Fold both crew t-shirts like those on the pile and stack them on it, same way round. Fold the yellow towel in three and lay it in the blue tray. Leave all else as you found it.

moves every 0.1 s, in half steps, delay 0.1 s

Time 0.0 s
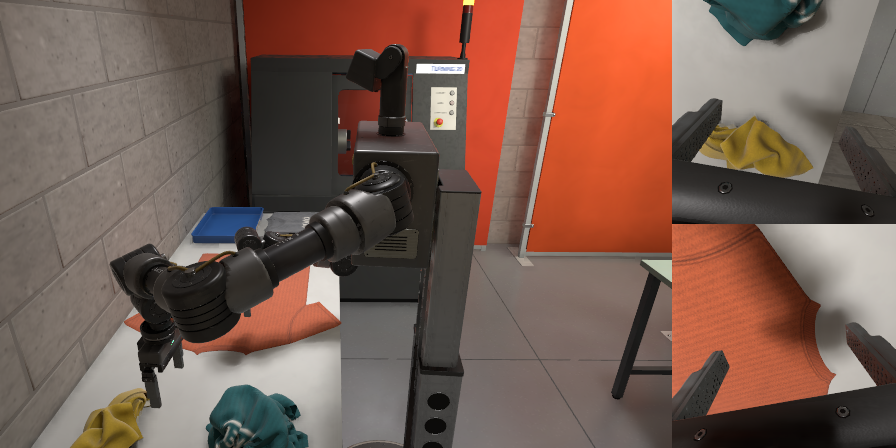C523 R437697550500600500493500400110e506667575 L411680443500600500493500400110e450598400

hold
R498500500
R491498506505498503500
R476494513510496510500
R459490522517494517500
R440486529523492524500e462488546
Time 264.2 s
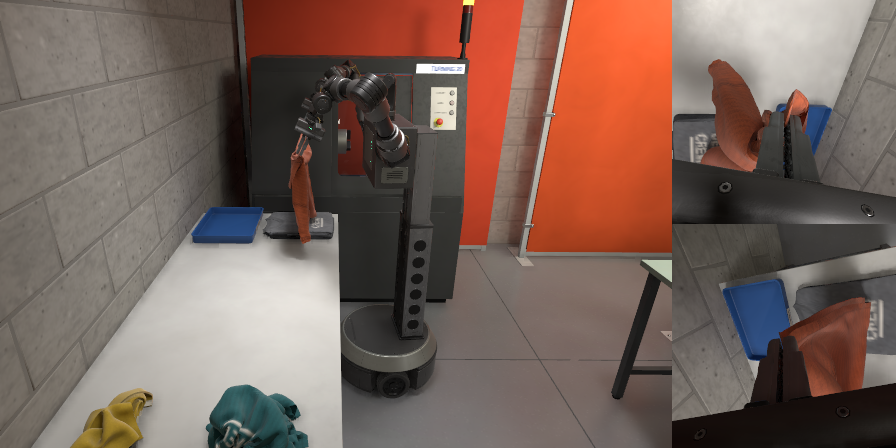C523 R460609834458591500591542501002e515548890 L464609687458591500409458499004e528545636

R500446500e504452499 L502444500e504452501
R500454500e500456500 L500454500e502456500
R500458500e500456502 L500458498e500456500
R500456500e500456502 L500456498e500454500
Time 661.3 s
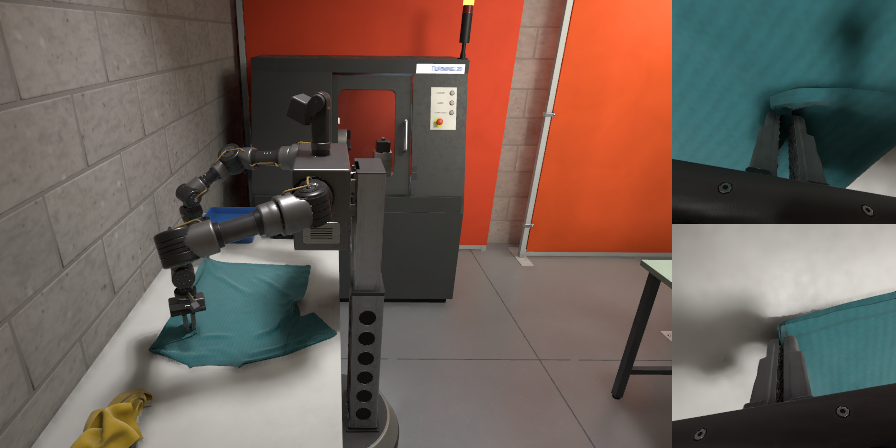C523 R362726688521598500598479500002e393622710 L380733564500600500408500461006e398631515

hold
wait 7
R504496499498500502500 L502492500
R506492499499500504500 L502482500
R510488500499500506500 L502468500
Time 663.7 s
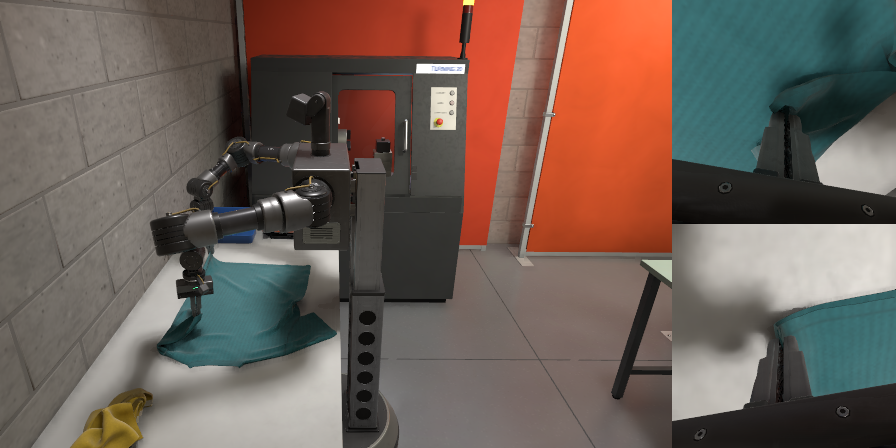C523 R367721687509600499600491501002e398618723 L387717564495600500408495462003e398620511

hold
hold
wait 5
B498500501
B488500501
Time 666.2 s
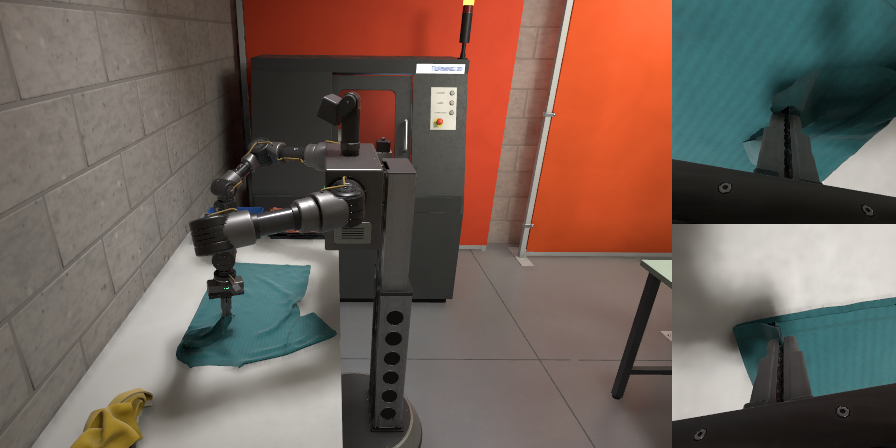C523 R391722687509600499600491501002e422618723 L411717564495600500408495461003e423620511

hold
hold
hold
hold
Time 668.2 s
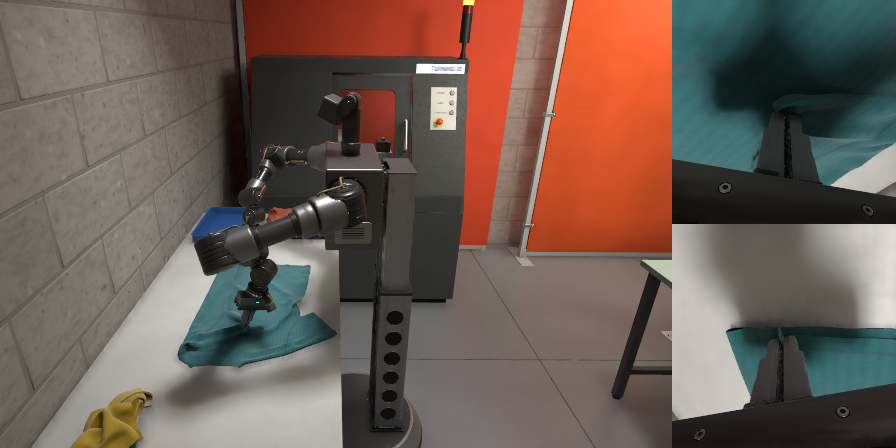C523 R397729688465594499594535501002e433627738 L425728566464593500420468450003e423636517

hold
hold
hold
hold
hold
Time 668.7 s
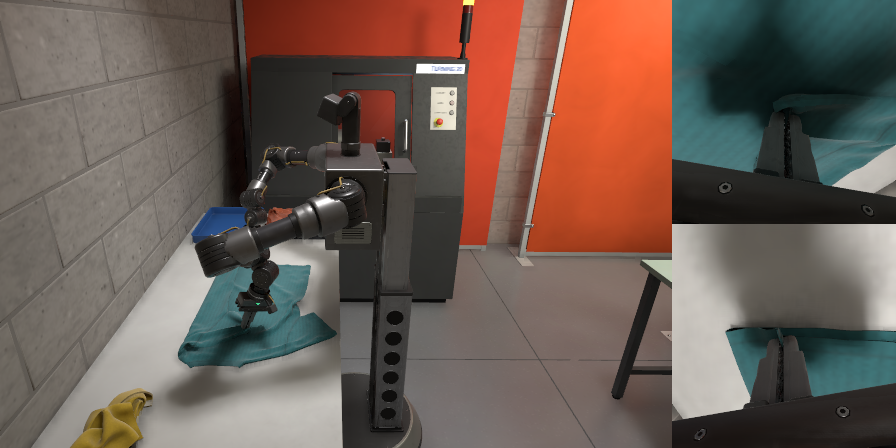C523 R397730688463593500593537501002e433627738 L425729566463593500420468450003e423637517

R502500502
hold
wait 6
R500500500500500500524 L502500500500500500523
hold
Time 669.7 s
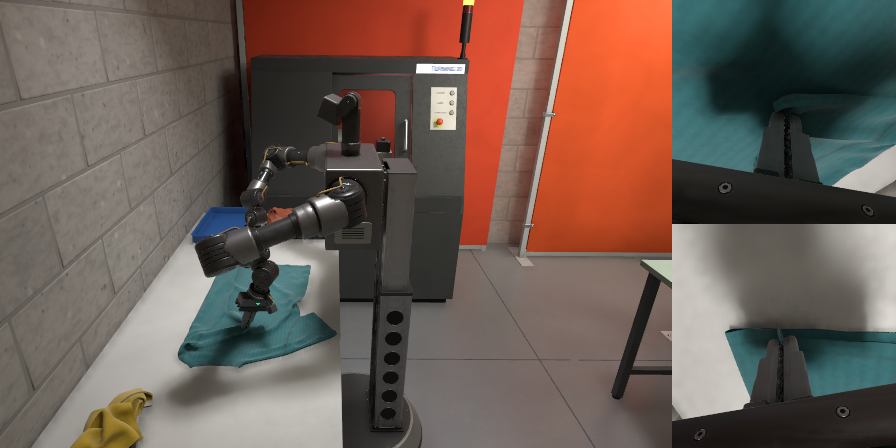C523 R397730688463593500593537501002e434627739 L425729566463593500420468450003e423637517

hold
hold
hold
hold
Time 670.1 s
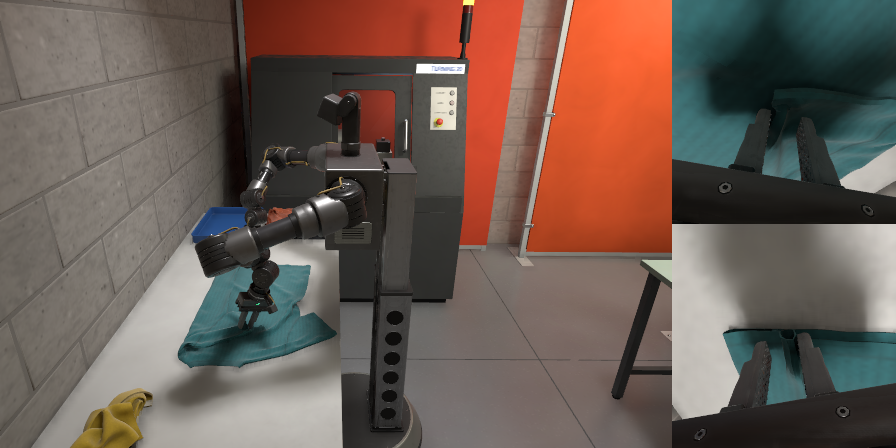C523 R397730688463593500593537501026e434627739 L426729566463593500420468450026e423637517

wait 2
R512498500e498492498 L511498502
R526496499e500494502 L522496508500498500500e487496537
R542490498501500496500 L537490513499498496500e475482562
R551482499500500492500 L544482516499498492500e467464573
R555468498499500486500 L545466514499500486500e471440564
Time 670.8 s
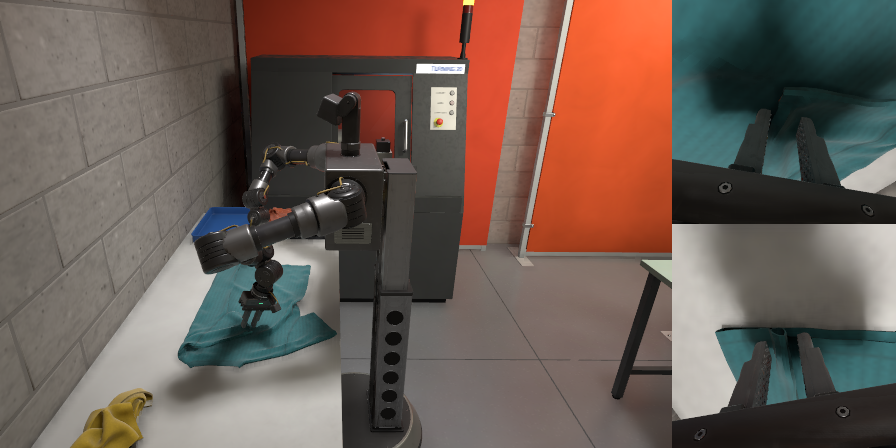C523 R402729688464593500593536501026e434626739 L429729567463593500420468449026e421636523

R556458496501500482500 L543456510501498482500e476426545
R557452491500500480500 L540450505500498478500e485428517
R557452487502500477500 L535452502500496478500e491438498
R555454488502500477500 L527456501502496477500e502444479
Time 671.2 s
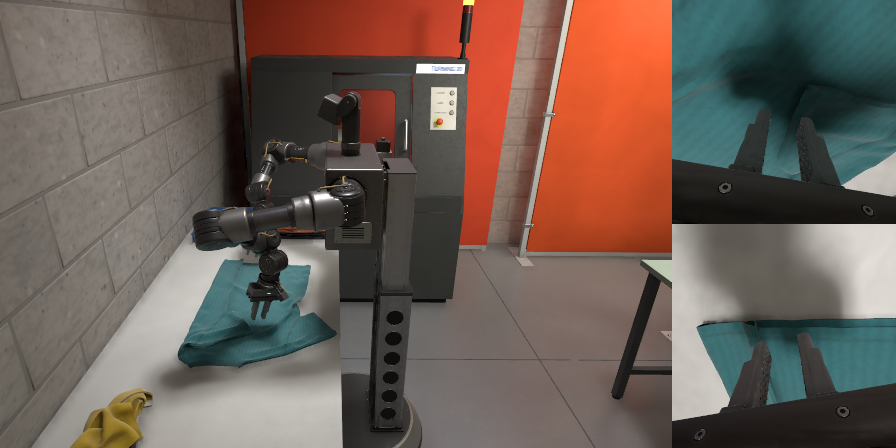C523 R412722687473596499596527501026e433620739 L437721569473596500418477448026e417624533

R548456487500500480500 L521460502502496479500e505452473
R541464490501502482500 L514468501501498484500
R529470493500500488500 L509474502500500488500
R518484497500500492500 L504488501500500492500
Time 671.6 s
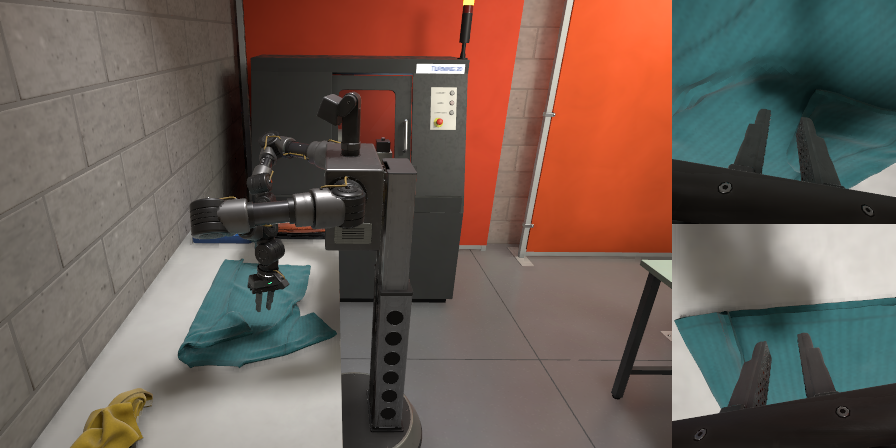C523 R422714685486599500599514501026e431613737 L442713569486599500416488446026e417615529

hold
L500500500
hold
hold
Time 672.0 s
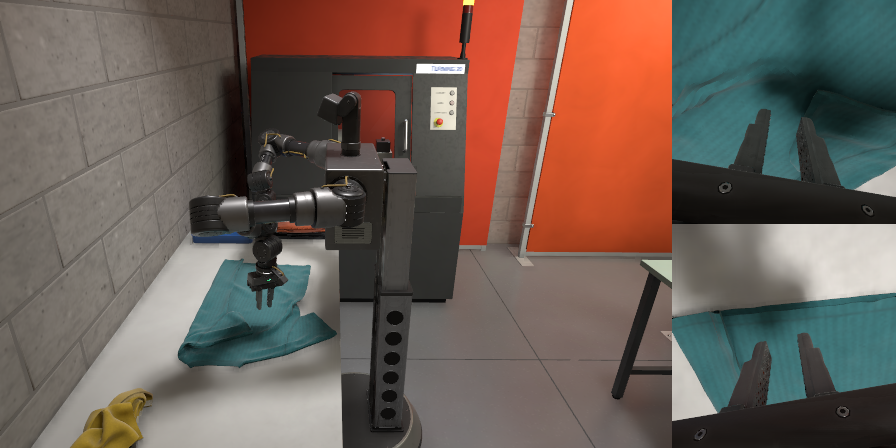C523 R424712684490599500599510501026e431611737 L442712570490599500416491446026e417613527

R500496500 L500496500
R500488500e498490498 L500486500e498486500
R500474498e500474498 L500472500e498472500
R502458498e500460500 L500458500e498460500
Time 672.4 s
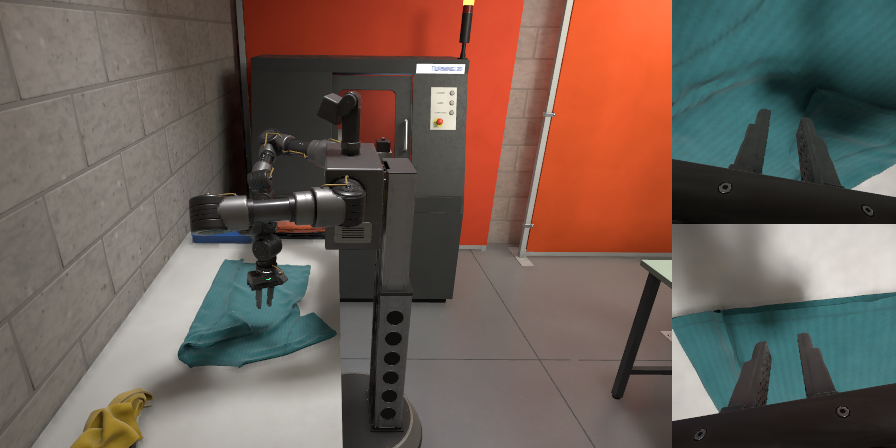C523 R424710685490599500599510501026e431611737 L442710570490599500416491446026e417613527

R502446500e500450500 L502448500e500448502
R502450500e500452502 L500452500e500450502
R500450500e500452500 L500450500e498448502
R500452500e500454500 L500452500e500452500
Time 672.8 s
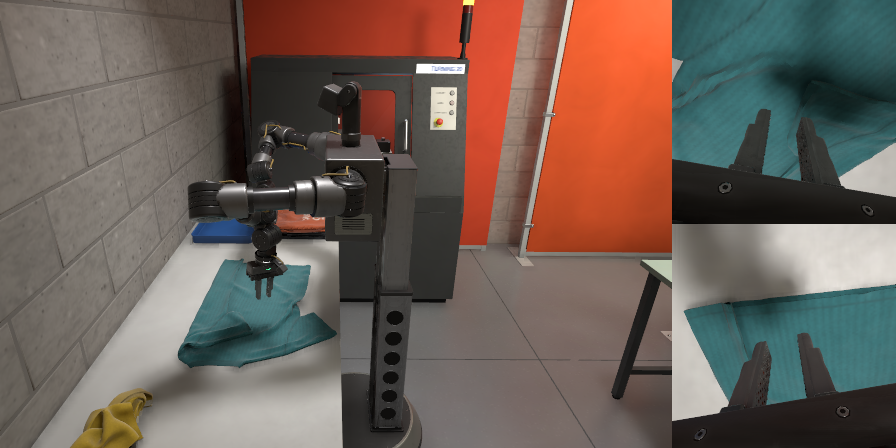C523 R424701684489599500599511501026e431602737 L442701570490599500416491446026e417603527

R500454500e500454500 L500454500e500456500
R502460500e500458500 L500460500e500460500
R500462500e500460500 L500462500e500462500
R500464500e500464500 L500464500e500464500
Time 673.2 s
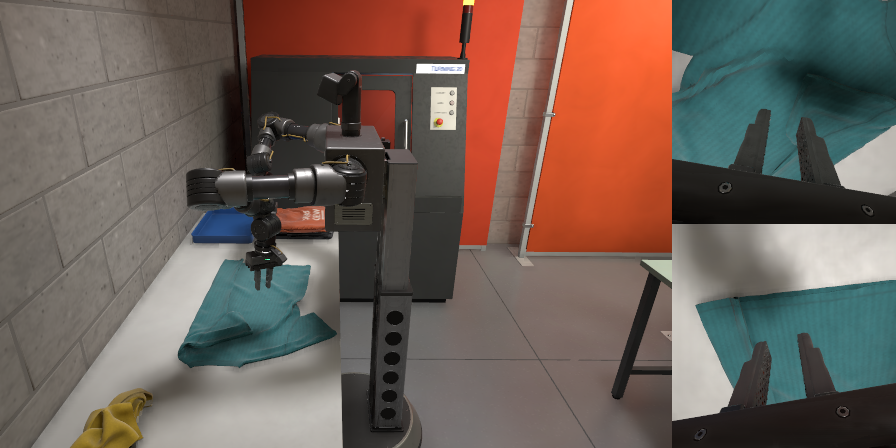C523 R424692684490599500599510501026e431593737 L442693570490599500416491446026e417595527

R500466500e500466500 L500466500e498468500
R500460500e500462500 L500460500e498462500
R500456500e500456500 L500456500e500456500
R500456500e500456500 L500456500e500456500
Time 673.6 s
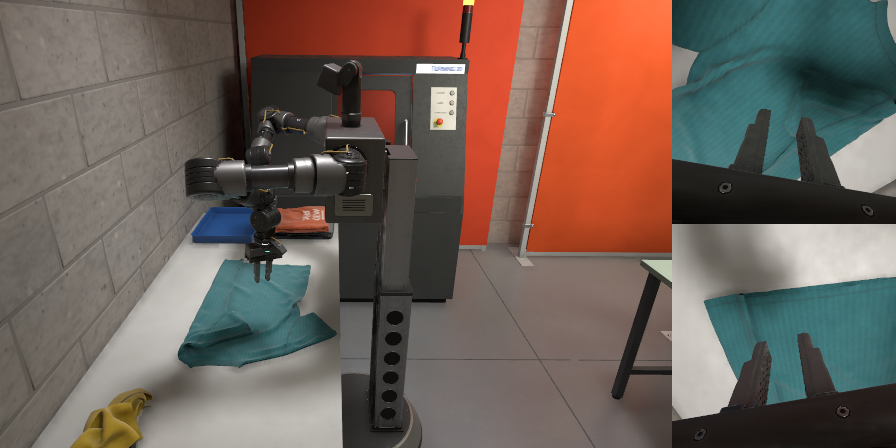C523 R424685684490599500599510501026e431586737 L442685570490599500416491446026e417588527

R502462500e500462500 L502462500e500462500
R500462500e500462500 L502462500e500462500
R500462500e498462498 L500462498e498462498
R500470500e498468498 L500472500e500472500
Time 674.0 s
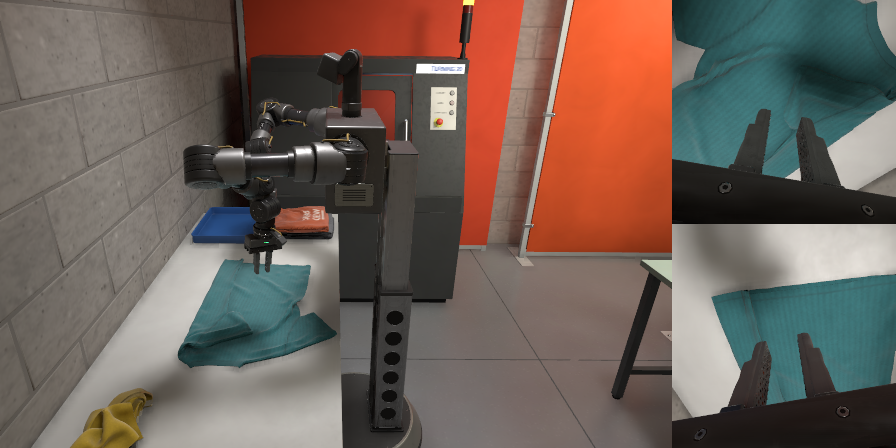C523 R424678684489599500599511501026e431579737 L442678570490599500416491446026e417580527

L500486500
hold
hold
hold
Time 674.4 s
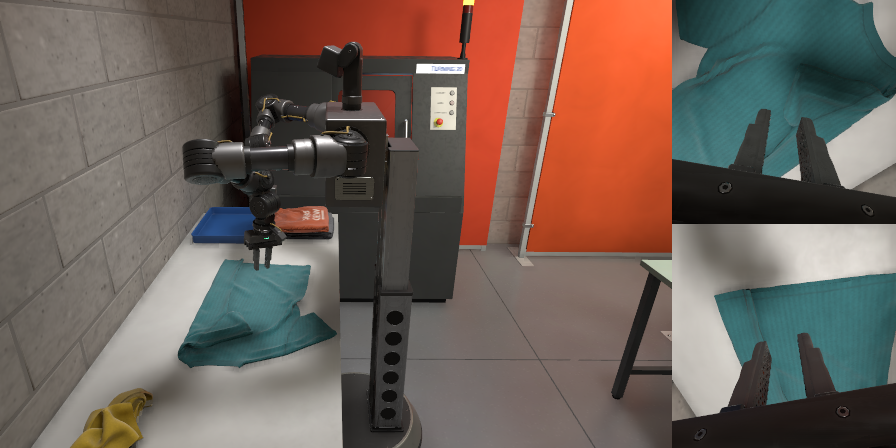C523 R424675684490599500599510501026e431575737 L442675570490599500416491446026e417576527

hold
hold
R512518498500500498508 L507518497500500500508
R524538498 L515542495500500498500
R542566496501502496500 L529570494499502496500
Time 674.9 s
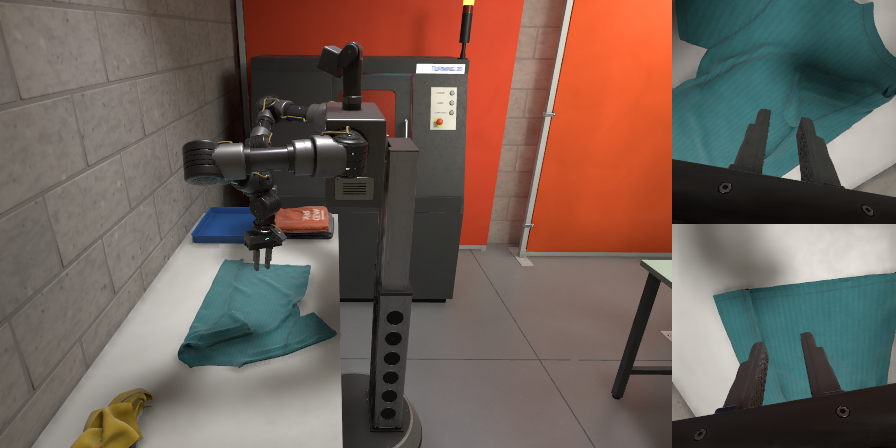C523 R425677684490600500600510501034e431575737 L443677569490599500416491446029e417577527

R552580494501502494500 L538584495501504494500
R566590492500502492500 L552594494500504492500
R573592490499502492500e513596495 L562596494500504492500e530616486
R581588489499502494500e520600496 L575592498501502494500e539622493
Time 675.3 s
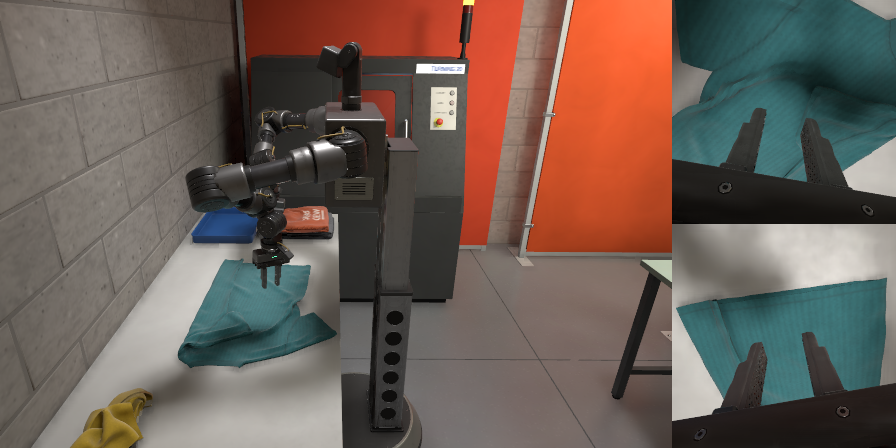C523 R435692683494600500600506499034e430588735 L450693568494600500415495448034e419594526

R586584490499502494500 L584584501499500496500e539616501
R590576489 L594576503499498496500
R590572491499502496500 L602570501501496496500
R590570491499502496500e540588497 L608568502501496496500e564614504
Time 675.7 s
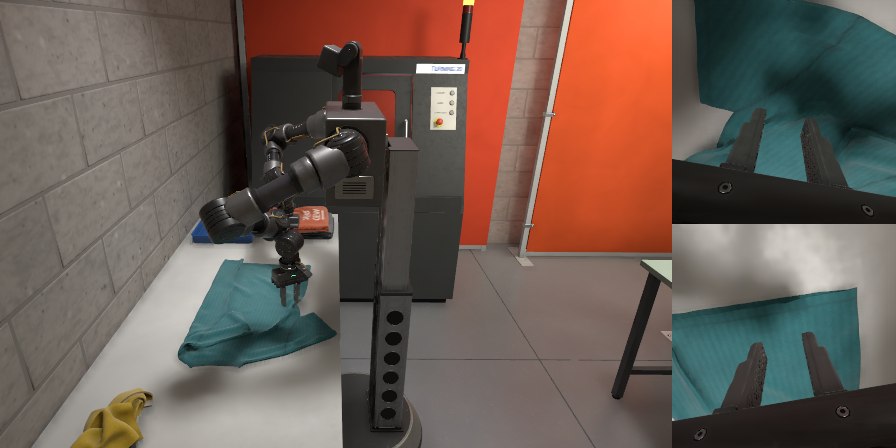C523 R451708681498600500600502498034e434606733 L467709568498600500415498448034e426616526

R584570492e551590503 L608566500502496498500e576610502
R574566492e552580505 L602564503500494498500e574602504
R562562496500500500500e547562503 L593558505500494500500e580590495
R544552498e537546501 L575548508500494500500e573572490
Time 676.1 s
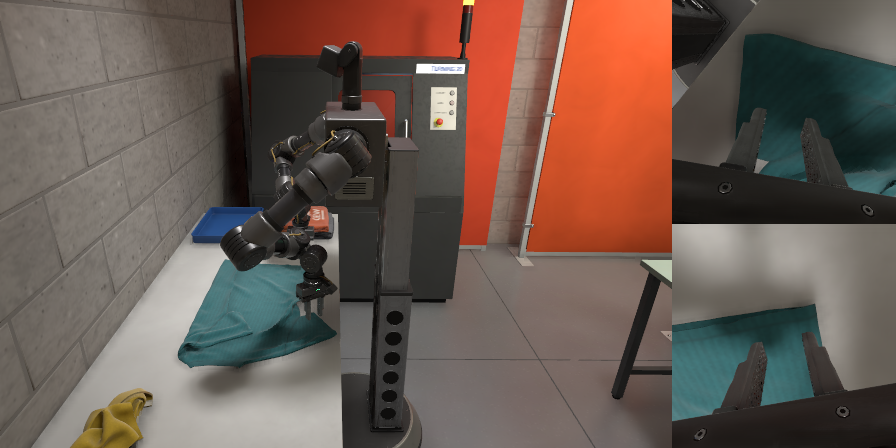C523 R467721679499600500600501497034e442622733 L486722569500600500416500445034e439636527

R531538500 L556534506e555550492
R516520499 L529520505e528524499
hold
hold
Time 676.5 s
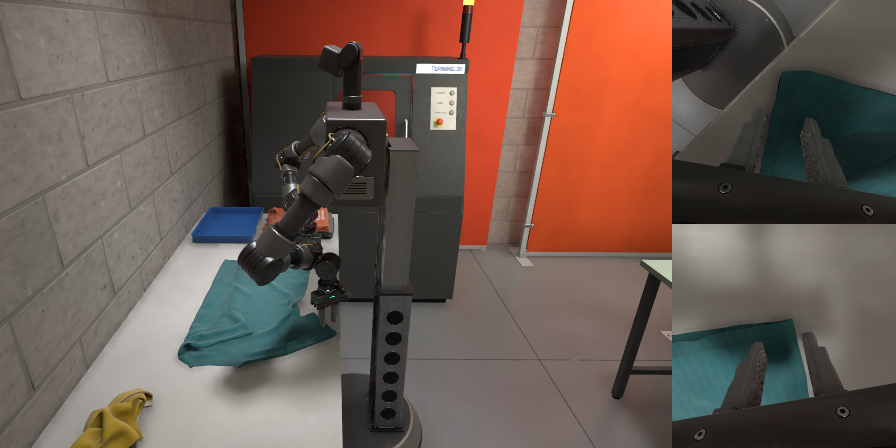C523 R472728679500600500600500498034e448629733 L496728570499600500417499443034e450647526

R500500500 L500498500
hold
R500506500 L502504500
R500516500 L500516498e516504475
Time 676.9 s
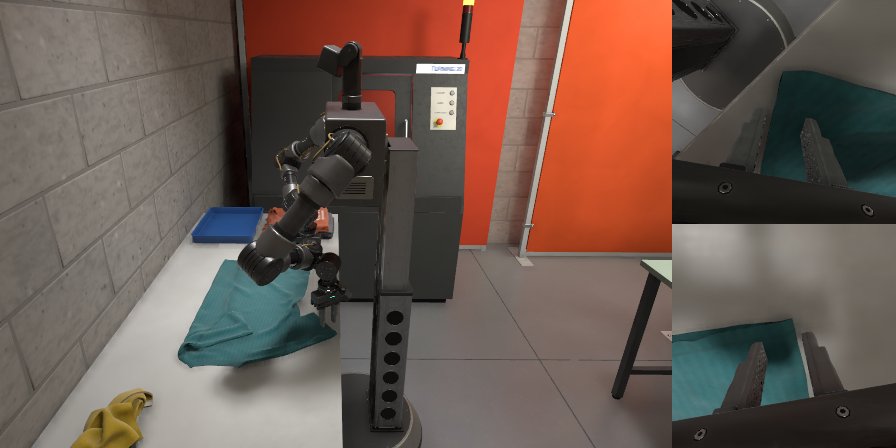C523 R472728679500600500600500498034e448629733 L496728570500600500417500444034e450647526

R500526500 L499526496e525506461
R500530500500502498500 L499530496e528506456
R500524500 L499524496e522504467
R498514500
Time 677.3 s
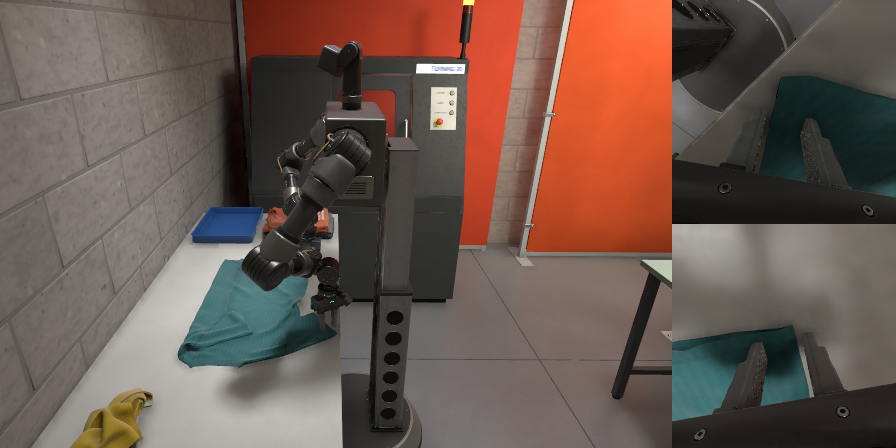C523 R472733679500600500600500497034e449631733 L496733569500600500418500443034e454648521

R500504500
hold
hold
L500500500
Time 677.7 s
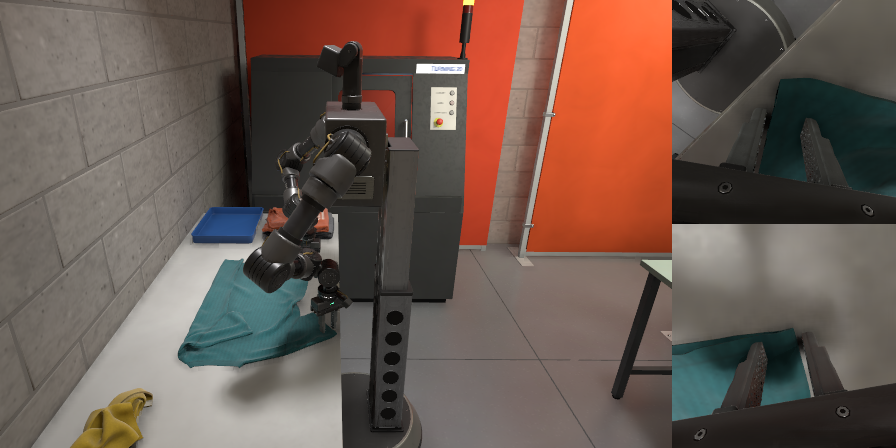C523 R472734679500600500600500497034e450631733 L496733569500600500417500444034e455648519

R500502500 L500502500500500498500
L500504500
R500504500 L500506500
L500508500
L500506500
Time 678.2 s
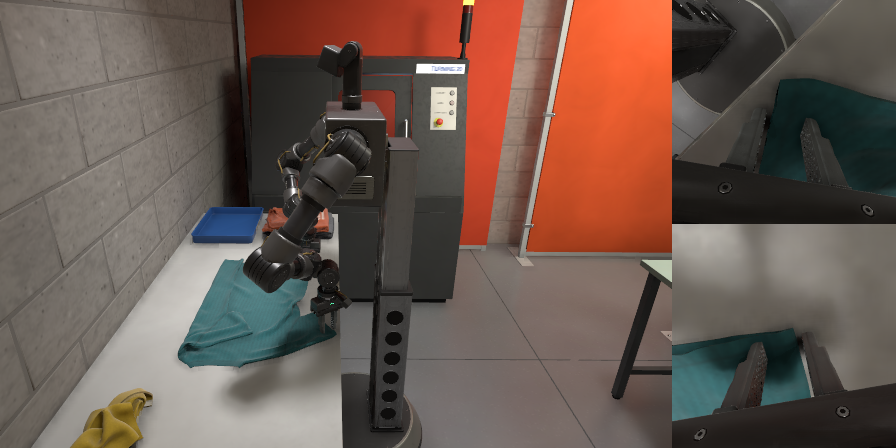C523 R472734679500600500600500497034e450631733 L496734569500600500417500444034e455648519

hold
L500504500
hold
hold
R498504500500500500466 L500504500502500500466
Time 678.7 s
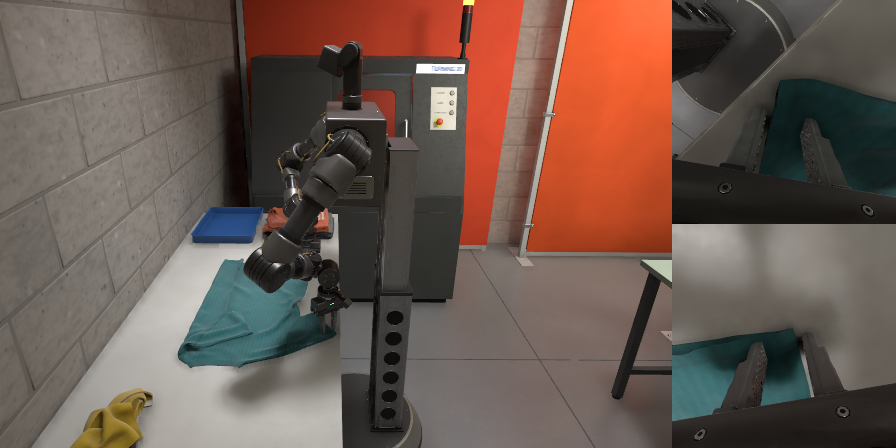C523 R472734679500600500600500497034e450632733 L496734569500600500417500444034e455648519

R494504501 L495504497
R490504500 L491504494
R488504500 L491504494
R488504500 L491504494500500498500
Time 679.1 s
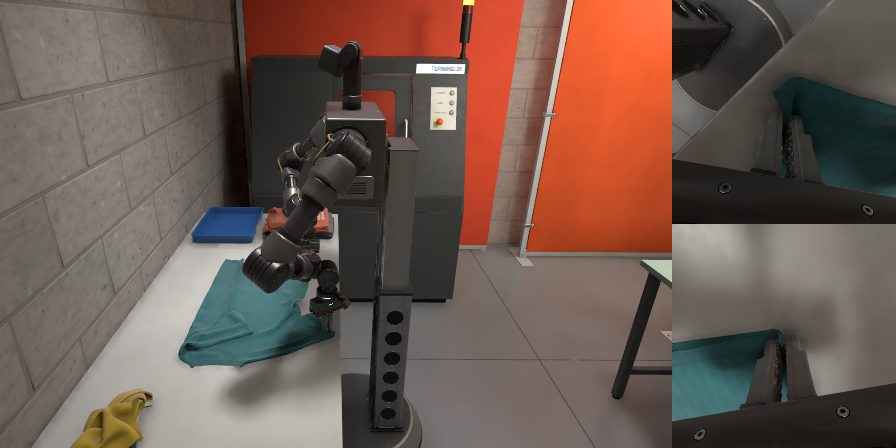C523 R471734679500600500600500497003e450631733 L495734568500600500417500444004e455647517

R488504500
L493504497
hold
hold
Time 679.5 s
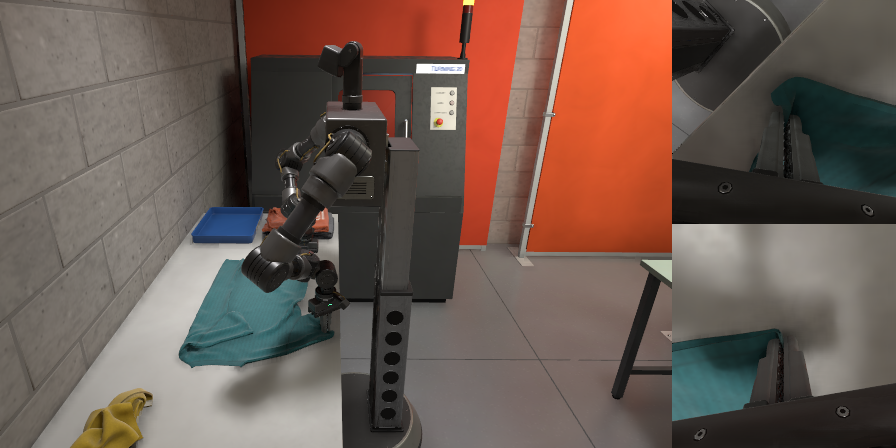C523 R469734679500600500600500497002e449631733 L494734568500600500417500444004e455647516

R498502500
L498504498
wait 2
R498496500 L496488499500504500500
R496488499 L494470499500508500500
R494478499500498498500 L490448502500516500500
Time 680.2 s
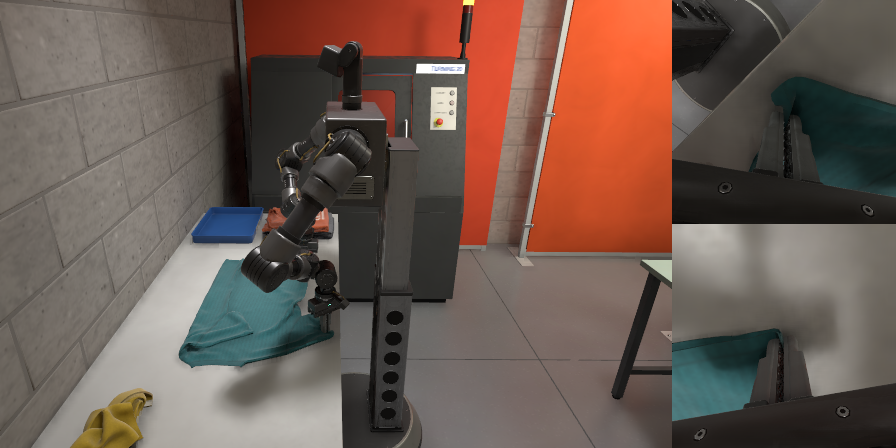C523 R469734680500600500600500497002e449631733 L493733568500600500417500444004e454646516

R492472500 L484434501500520500500e452480550
R488468502 L472424501500524500500e423456576
R482466501 L459422500498526500500e401432590
R478466502500498500500 L445424498498526500500e401412580
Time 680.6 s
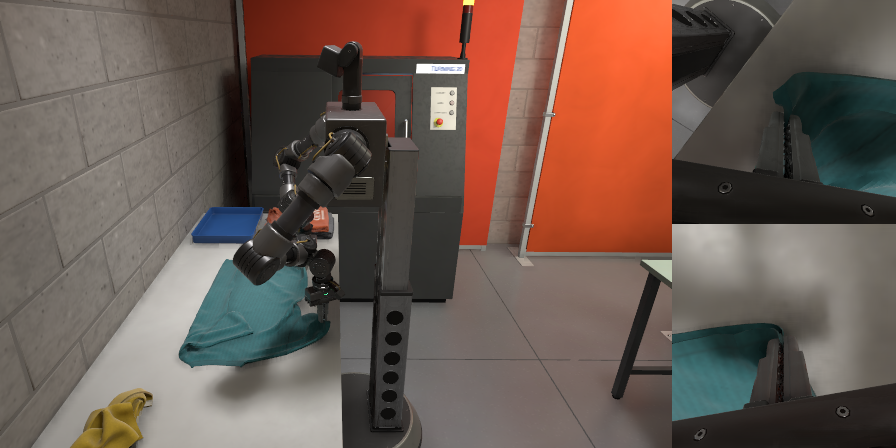C523 R468729679501600500600499498002e447628733 L491722568500600501411501454004e446642523

R474470501 L436428496498526500500e415402555
R472472501 L432436496498524498500e434406514
R467474500502500498500 L428442497498524498500e450412481
R465476500501500494500 L422450498499524496500e466416451
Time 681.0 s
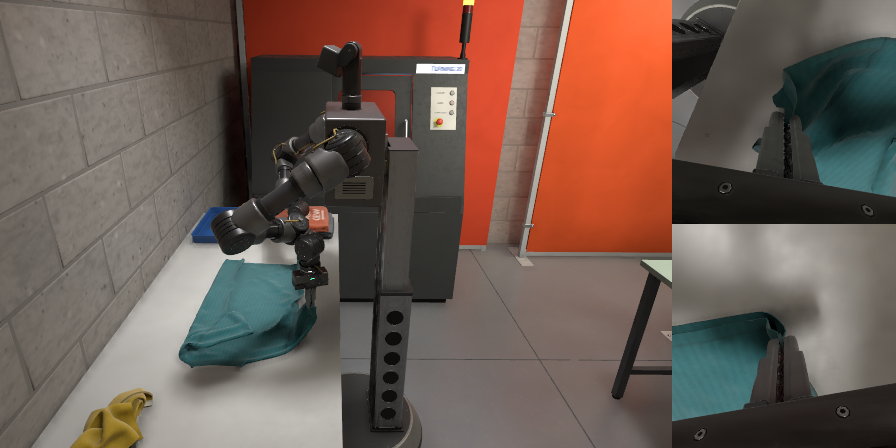C523 R463723680500600499600500498002e444623734 L479708568500600500405500470004e429625533

R465480498500498490500 L418456497501524496500e478418437
R464484501500498490500 L416464497503524493500
R462486501502498489500 L414472500502522491500
R462488501500500490500 L411480500502522489500
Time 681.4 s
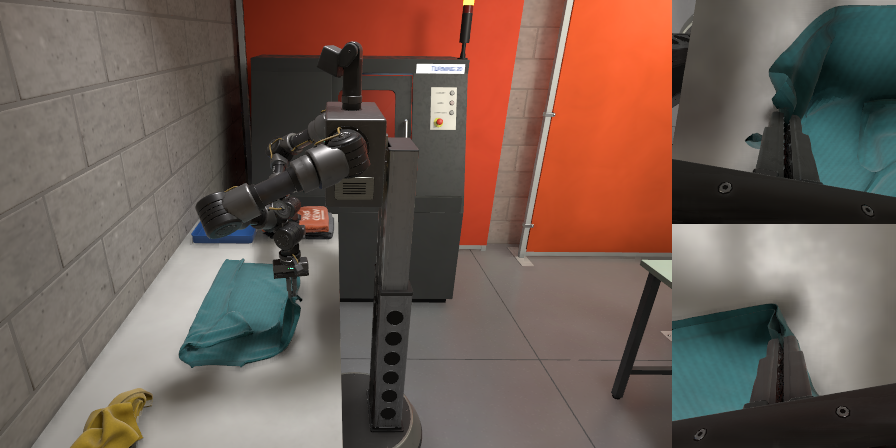C523 R456719680505600500600495499002e440618733 L464699567503600500401503485004e424610523

R462492501500500488500 L410486499502522489500
R462496501500500488500 L408494499502522489500
R460500501500498490500 L410500499502522489500
R459502500500500490500 L410508499504522489500e494474501
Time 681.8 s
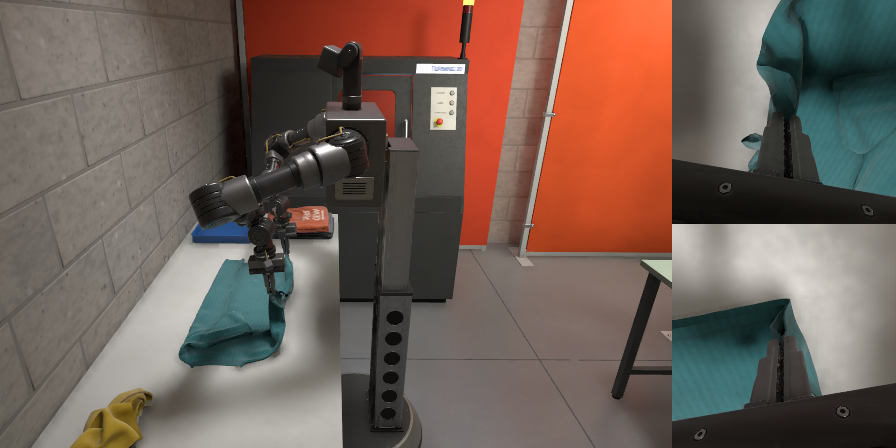C523 R449717680513599500599487499002e436614732 L447696567510599500401510499004e425600514

R462504501500500490500 L412512498504524489500
R462506501500500490500 L412522498504524489500
R464510503500498488500 L416530497504524489500
R468514502500498488500 L422538498504522491500
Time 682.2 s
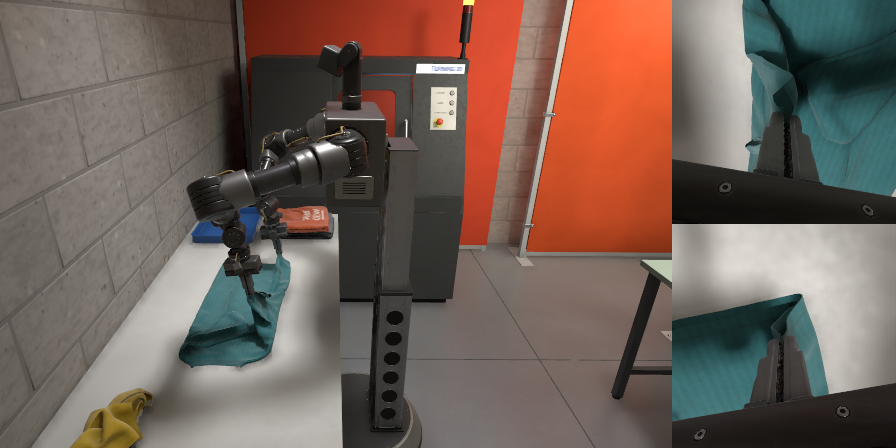C523 R441718680519598500598481499002e434612729 L430698567518598500403518514004e423597516

R472516501500500490500 L433540498504522491500
R478516500500500492500 L449536499505518493500
R484512499501500494500 L463528499503514495500
R492506500 L480518500502508498500
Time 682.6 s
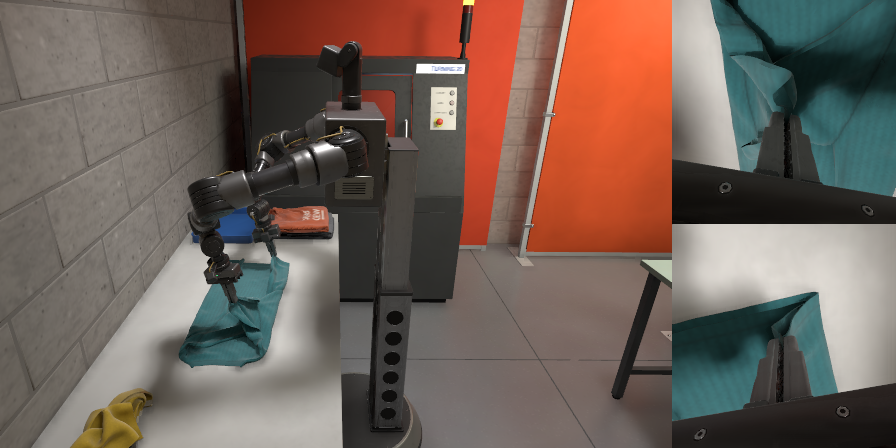C523 R436721681526596500596474500002e432613724 L417706567525597500407524528004e421600523

hold
hold
hold
hold
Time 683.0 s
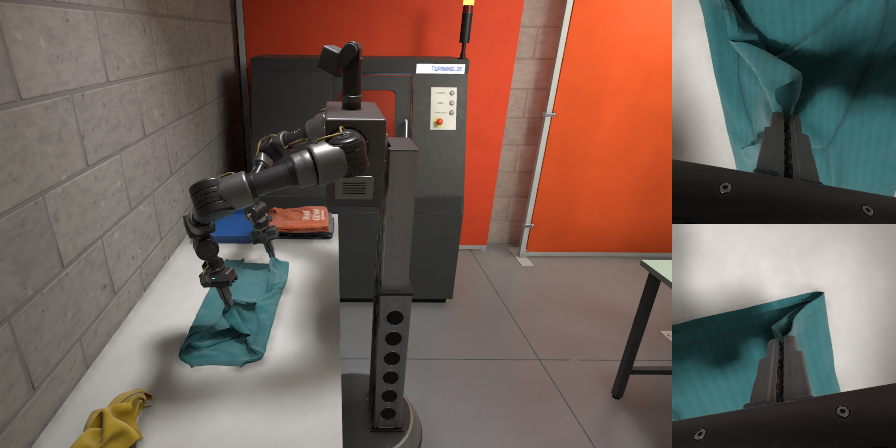C523 R435721681528596500596472500002e431614723 L415708567526597500408525531004e421601526

hold
hold
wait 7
R497500507500500498500 L495504497502504498500
R496502511 L489512494503506495500
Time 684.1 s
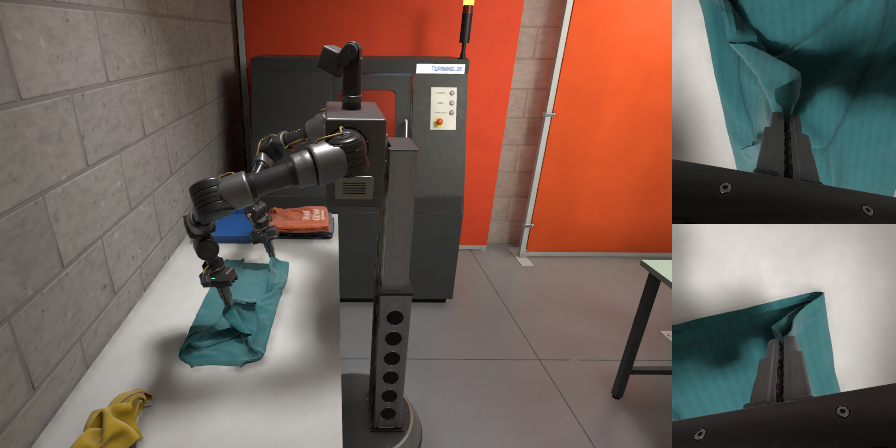C523 R435721681528596500596472500002e431614723 L415708567526597500408524531004e421601526

R491502518499502496500e496492501 L482522491503510493500
R489504518501502494500 L478528490503512493500
R487506517501502494500 L476534490505514493500
R488510512500500492500 L476540492504516491500
